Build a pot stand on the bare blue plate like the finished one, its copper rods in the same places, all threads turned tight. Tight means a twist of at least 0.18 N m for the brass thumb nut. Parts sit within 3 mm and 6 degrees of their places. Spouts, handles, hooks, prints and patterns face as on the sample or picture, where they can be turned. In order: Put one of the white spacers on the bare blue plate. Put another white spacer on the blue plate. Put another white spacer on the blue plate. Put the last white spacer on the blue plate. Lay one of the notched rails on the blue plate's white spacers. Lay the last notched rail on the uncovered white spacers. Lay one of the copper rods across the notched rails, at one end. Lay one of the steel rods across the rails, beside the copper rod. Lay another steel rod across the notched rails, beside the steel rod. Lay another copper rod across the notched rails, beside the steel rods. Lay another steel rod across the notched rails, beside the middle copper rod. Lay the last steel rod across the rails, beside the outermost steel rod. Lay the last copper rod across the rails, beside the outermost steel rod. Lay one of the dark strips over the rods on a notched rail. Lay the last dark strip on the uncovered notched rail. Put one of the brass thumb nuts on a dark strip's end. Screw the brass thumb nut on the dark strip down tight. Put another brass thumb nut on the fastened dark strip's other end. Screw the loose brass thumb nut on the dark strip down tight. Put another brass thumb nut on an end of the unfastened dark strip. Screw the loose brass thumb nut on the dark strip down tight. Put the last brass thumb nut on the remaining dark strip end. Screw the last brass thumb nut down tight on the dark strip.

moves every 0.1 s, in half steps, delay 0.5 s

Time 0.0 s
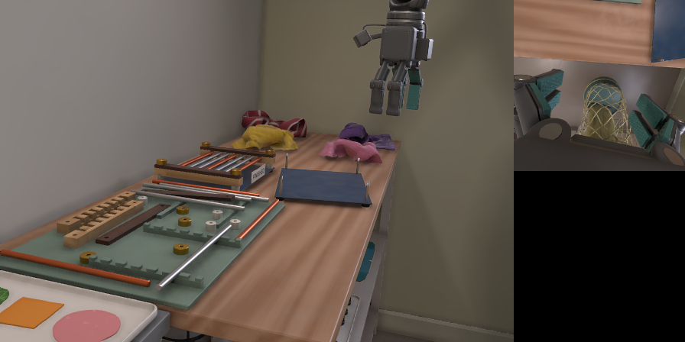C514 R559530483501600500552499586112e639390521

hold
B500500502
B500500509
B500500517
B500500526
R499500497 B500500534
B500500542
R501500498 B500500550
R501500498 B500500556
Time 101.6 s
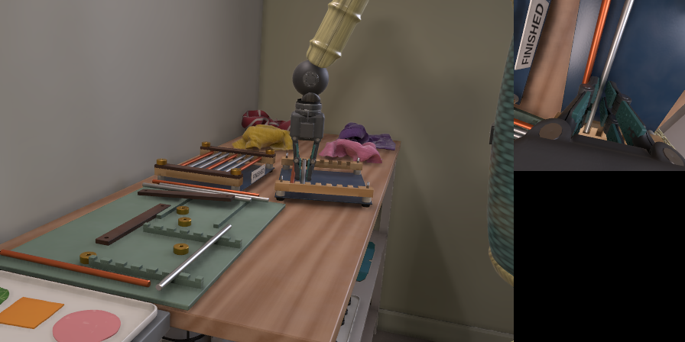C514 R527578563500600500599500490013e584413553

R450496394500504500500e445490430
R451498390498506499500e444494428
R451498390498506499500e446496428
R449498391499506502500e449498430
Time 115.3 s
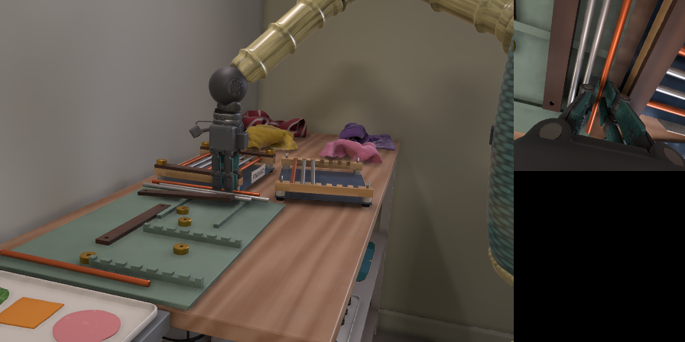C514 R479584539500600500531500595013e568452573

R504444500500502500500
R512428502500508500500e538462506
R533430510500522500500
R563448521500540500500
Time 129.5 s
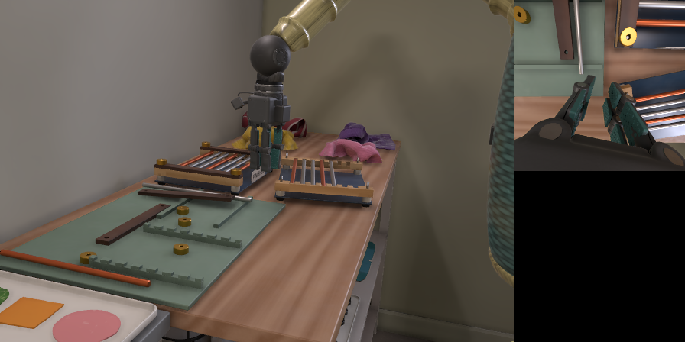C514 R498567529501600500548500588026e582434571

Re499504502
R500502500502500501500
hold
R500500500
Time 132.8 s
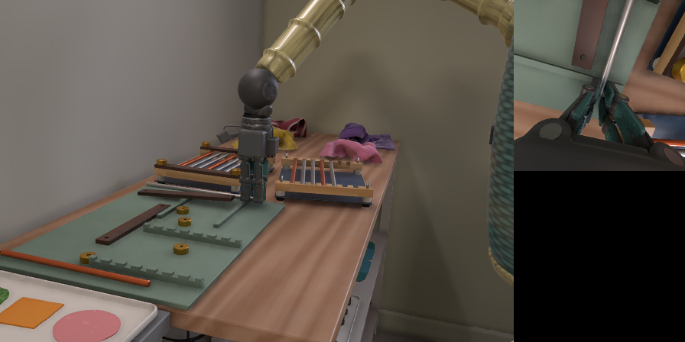C514 R496583526500600500531500595016e572443571

R478500507
R465500513e490518503
R456500516e486522503
R451500516e482520497
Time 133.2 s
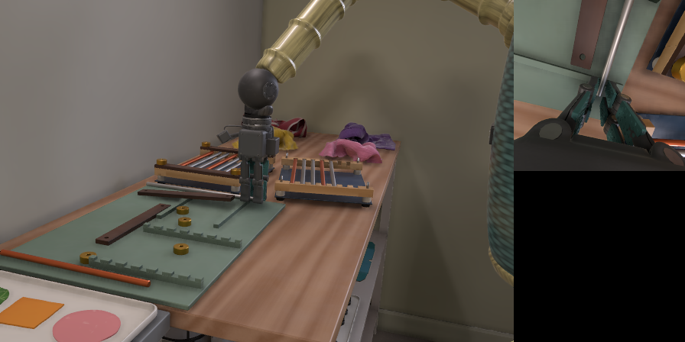C514 R496583526500600500531500595015e572443571

R452500514e481518495
R456500514e482518496
R466500511
R478502507
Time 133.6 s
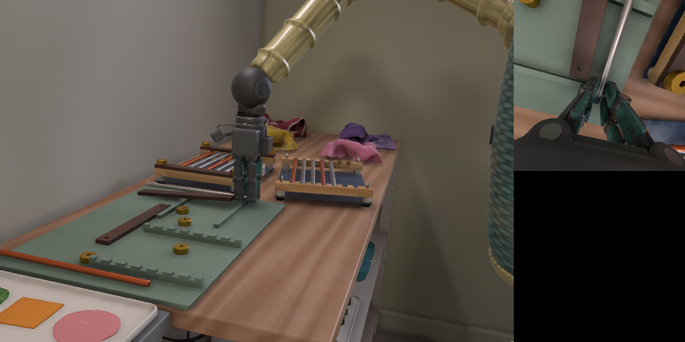C514 R490583528501600500531500595015e569447571

R488500504
R496500500
hold
R500500500
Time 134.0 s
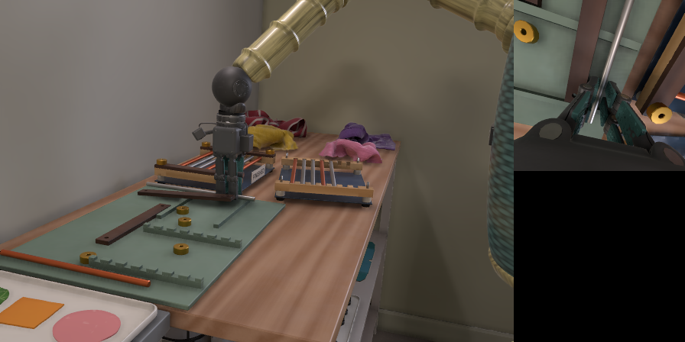C514 R480583531501600500531500595015e565451570

hold
hold
R500498500500500500485
hold
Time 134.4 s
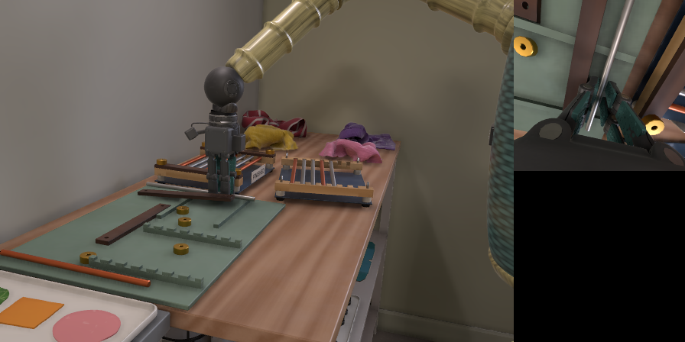C514 R478584532500600500531500595015e564451570

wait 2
R501488498
R501468498
R504444501499502502500e526472505
R516426504499508502500e541460509
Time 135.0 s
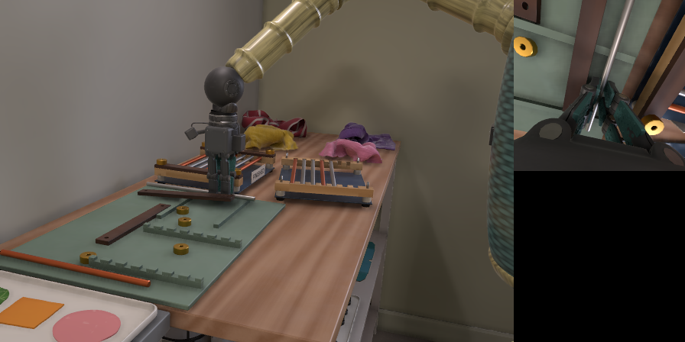C514 R478584532500600500531500595010e565451570

R544430514500522500500e558448511
R576450526500540500500e574444515
R602472536500552500500e587446520
R615486541500558500500e589450518
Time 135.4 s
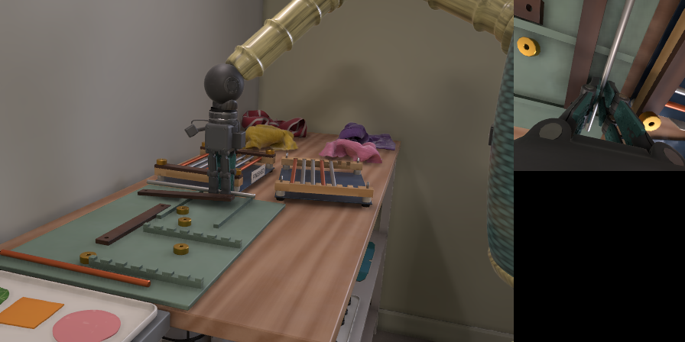C514 R478579532500600500532500595010e567448570

R619496542501562498500e590454517
R619500542501562498500e589458512
R621500543501562498500e592460506
R621498543501562498500e593460503
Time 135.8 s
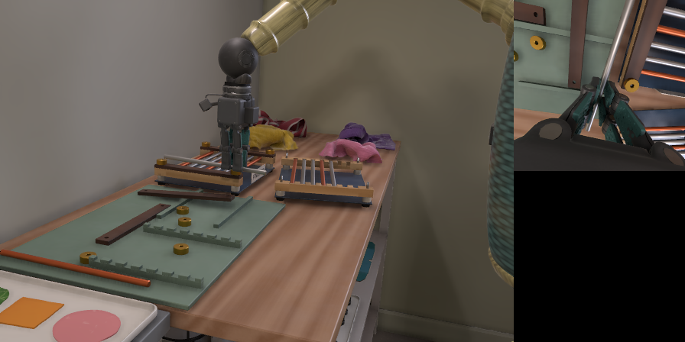C514 R490567536499600500552501585010e583436573

R621500543501562498500e590462499
R619502542501562498500e587464496
R604508537501554498500e573472493
R583518529503542499500e546482492
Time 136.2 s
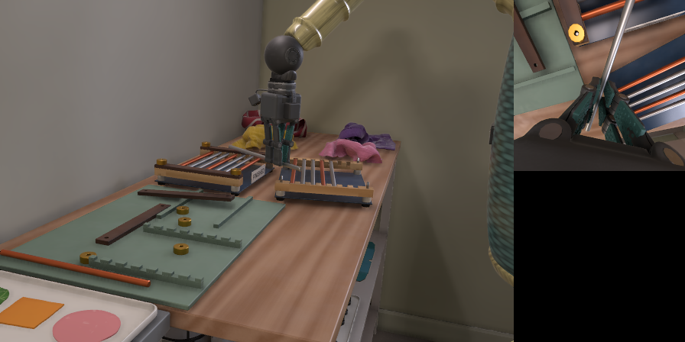C514 R516566546499600500585501553010e603427577

R554522520503528499500
R528520511501516498500
R509514504
R504508501
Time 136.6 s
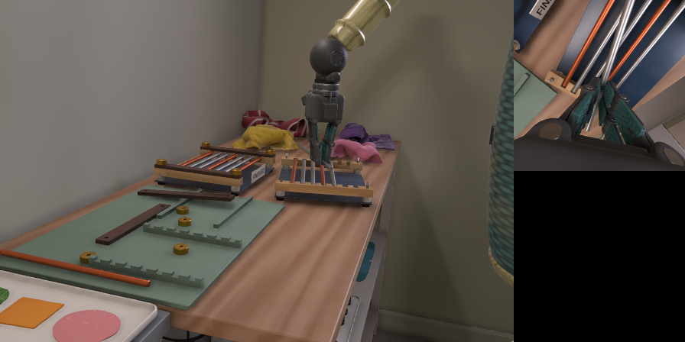C514 R542566556499600499600501509010e623420577

hold
hold
R499498497
hold
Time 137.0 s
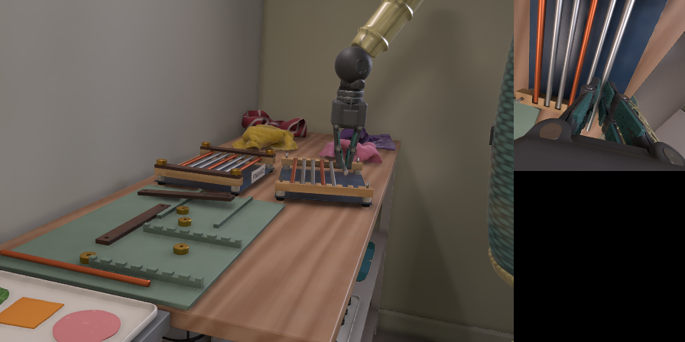C514 R552571560500600499600500490010e625420577

R498498499503500499500
R500498500
hold
R501504498
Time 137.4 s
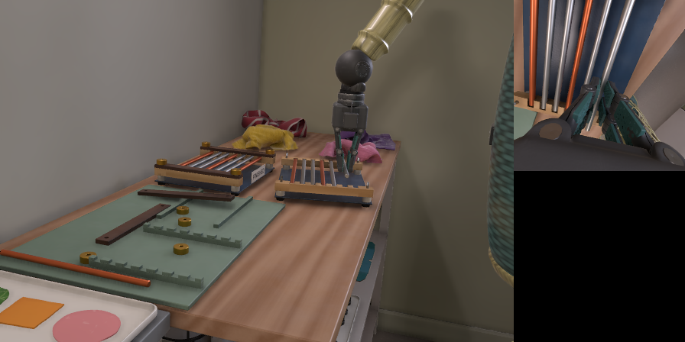C514 R552572560500600499600500490010e625420577

R499516497
R498522499e483512506
R498520499e486512508
R500518500e484506503
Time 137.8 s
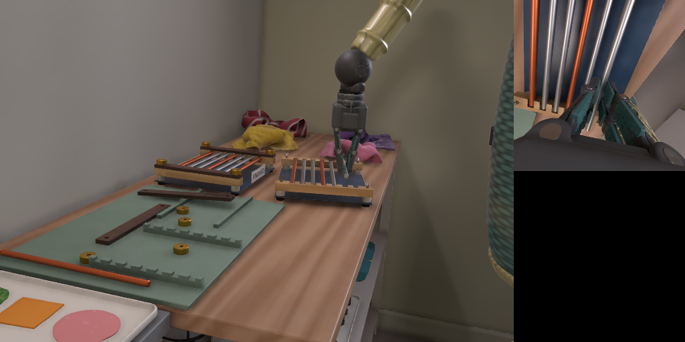C514 R552572560500600500600500490010e624419576

R503516499e481504499
R501512498e487502500
R498506499e490500498
R500502500e494500498
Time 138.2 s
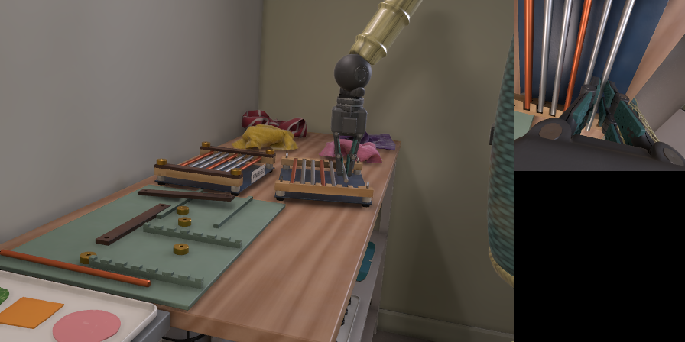C514 R552575560500600500600500490010e621421577

Re498498499
hold
hold
hold
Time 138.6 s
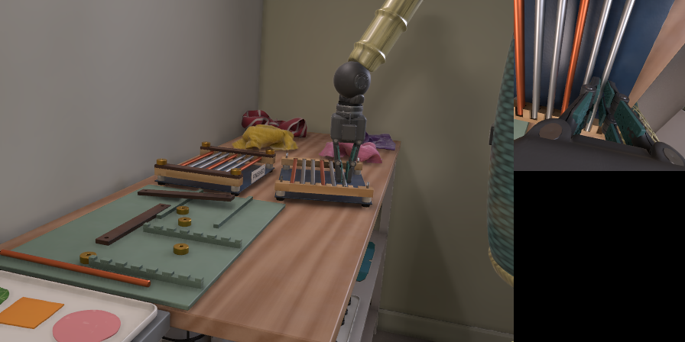C514 R552579560500600500600500490010e618423578

R501500498500500500510
R501500498500500500503
R501488498
R498470499
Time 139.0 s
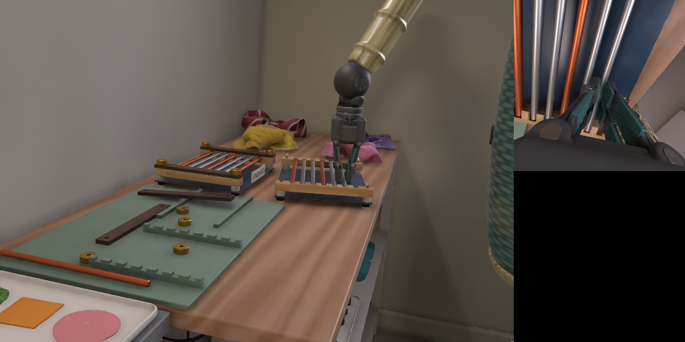C514 R552579560500600500600500490010e618423578

R491454490500498500500
R476442472500492500500e521478484
R457450450500486500503e490482481
R435470429500480500500e446486478
R423488416500474500500e416494473
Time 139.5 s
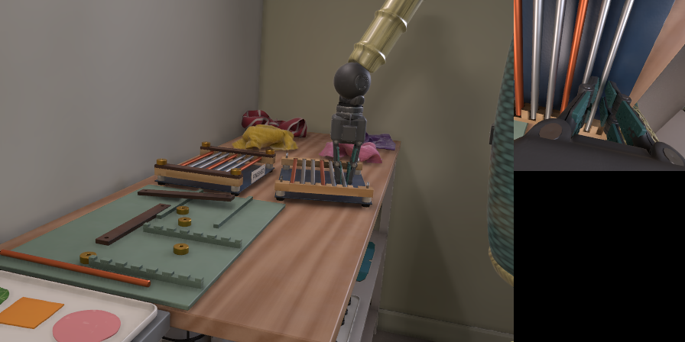C514 R552578560500600500600500490013e620421577

R418496410500472500500e406500471
R420498406500474500500e405506469
R420500406499474502500e406508467
R417502407497472501500e409512464
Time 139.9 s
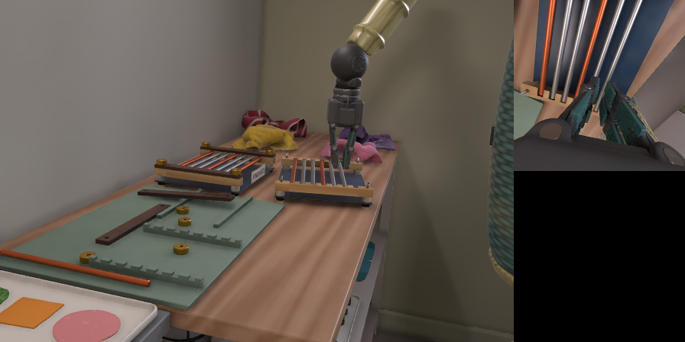C514 R545567552500600500600500498016e617417573

R415500406497472501500e411516463
R417500407499472502500e414520461
R417500407499472502500e417522460
R417500407499472502500e420524457
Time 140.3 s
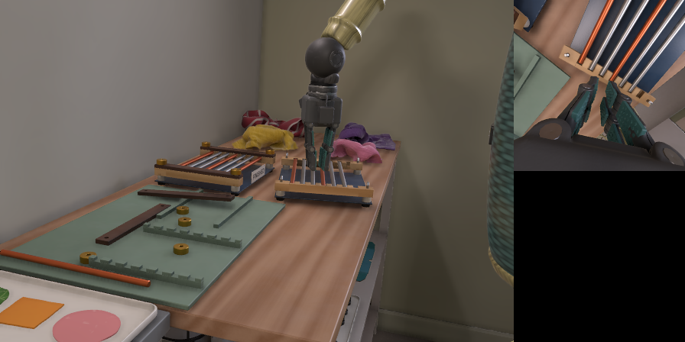C514 R528566532501600501598499518016e595417565

R417500407497472501500e422526456
R417500407497472501500e423530454
R417500407499472502500e426534453
R419500408499474502500e428536452
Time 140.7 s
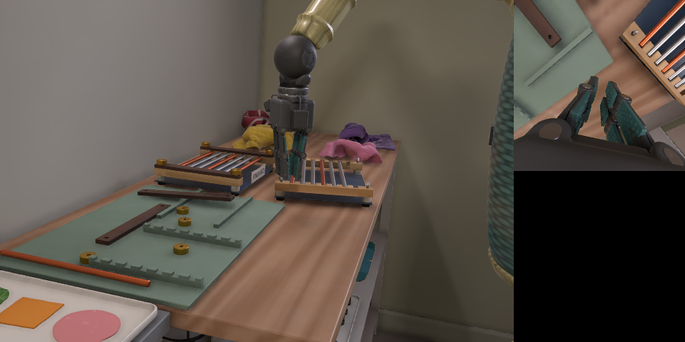C514 R510566511500600501592499539016e576421555

R419500408499474502500e431538451
R417500409499472502500e432540447
R417500409499472502500e434542443
R417500407499472502500e437544440
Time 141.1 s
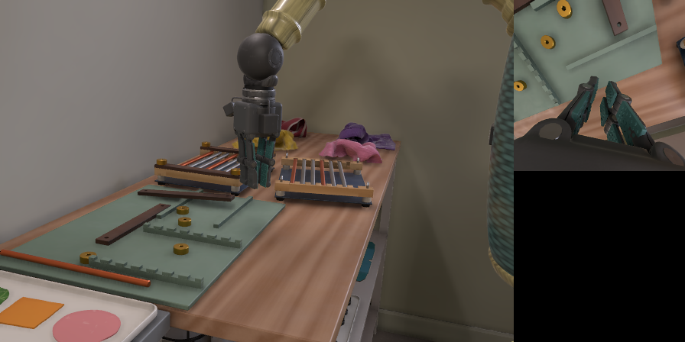C514 R492566490500600500582499557016e558427544

R419502408499472502500e440548439
R418502410499474502500e441550435
R417500409499474502500e444552432
R418504410499472502500e446556428
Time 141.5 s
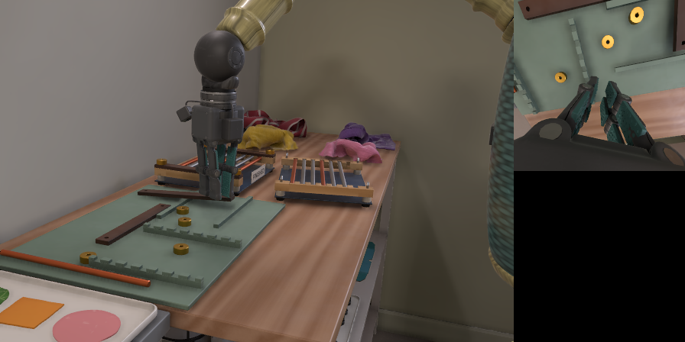C514 R475566470500600500568499573016e543436532

R421512413499472502500e449560425
R433526428501478503500e457560433
R455542449501486503500
R474542473499492502500
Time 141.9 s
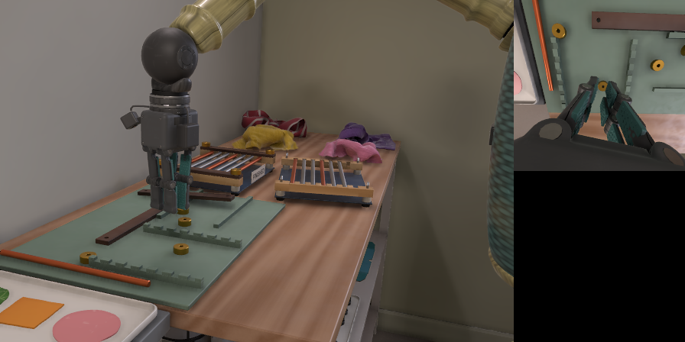C514 R457566449501600500552500586016e530447517

R488530493
R497518501
R499508502
R500504500
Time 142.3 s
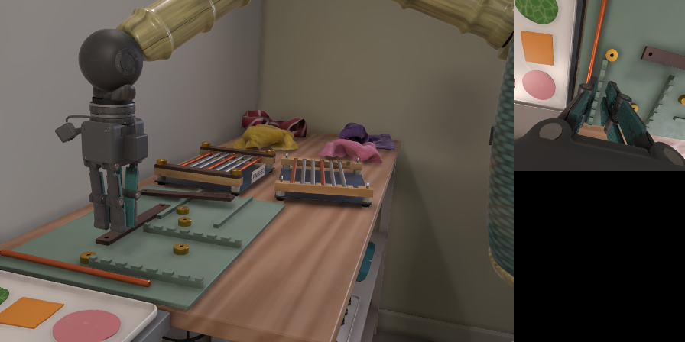C514 R442570431501600500535499594016e521460503

hold
hold
hold
hold
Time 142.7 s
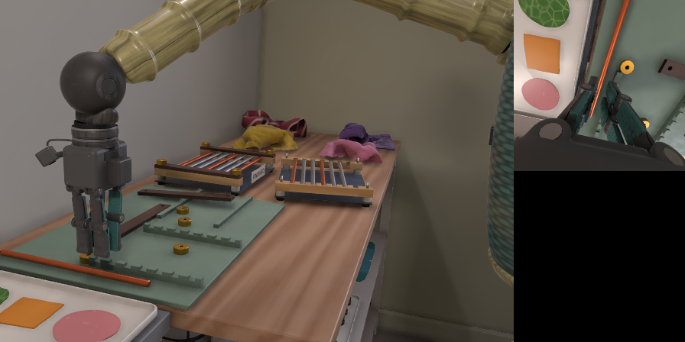C514 R440576429500600500533500594016e519464501

hold
hold
R501500503
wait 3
R501510498
